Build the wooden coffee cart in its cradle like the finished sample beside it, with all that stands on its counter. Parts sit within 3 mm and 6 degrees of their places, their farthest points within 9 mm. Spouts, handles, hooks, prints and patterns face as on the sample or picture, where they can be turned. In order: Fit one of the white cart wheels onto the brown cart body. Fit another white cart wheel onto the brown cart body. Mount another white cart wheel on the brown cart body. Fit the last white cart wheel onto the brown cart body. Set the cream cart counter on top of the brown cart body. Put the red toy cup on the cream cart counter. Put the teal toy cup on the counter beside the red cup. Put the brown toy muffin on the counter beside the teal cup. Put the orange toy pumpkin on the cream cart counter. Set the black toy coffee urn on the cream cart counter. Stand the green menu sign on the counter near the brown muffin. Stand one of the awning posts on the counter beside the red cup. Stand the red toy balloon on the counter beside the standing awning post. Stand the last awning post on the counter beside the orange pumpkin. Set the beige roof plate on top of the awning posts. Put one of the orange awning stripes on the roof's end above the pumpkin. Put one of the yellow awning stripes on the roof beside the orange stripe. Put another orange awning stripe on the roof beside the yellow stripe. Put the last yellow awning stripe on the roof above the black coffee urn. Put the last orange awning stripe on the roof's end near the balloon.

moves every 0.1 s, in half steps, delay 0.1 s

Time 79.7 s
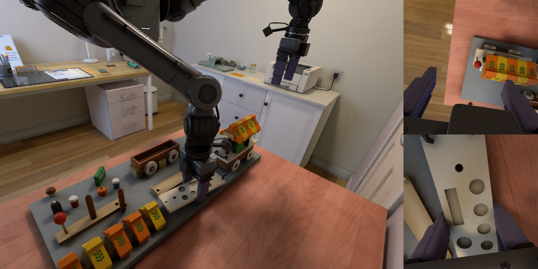C530 R502609357500600500561500421059e440501359 L569542419500600500434500425094e536458485

R488462515500540500500
R484474517500552500500
R482482518500556500500
R482484518500556500500
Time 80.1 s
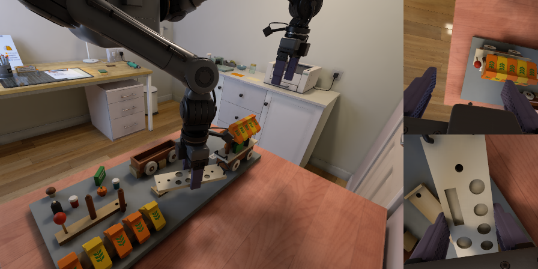C530 R499602360500600500532500405059e435497355 L569542419500600500434500425094e536458485

R483484520501554502500
R482484521501556502500
R483486520500556500500
R482490518500556500500
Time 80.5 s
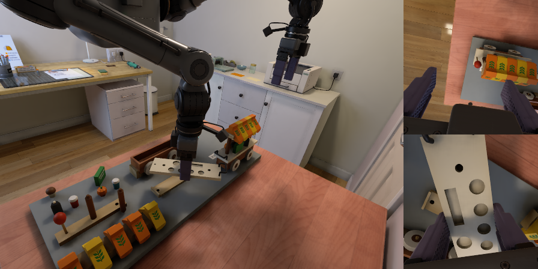C530 R495598364500600500490500400059e430497351 L569542419500600500434500425094e536458485

R481492519500556500500
R480492522500556500500
R480494522500556500500
R480498522500556500500
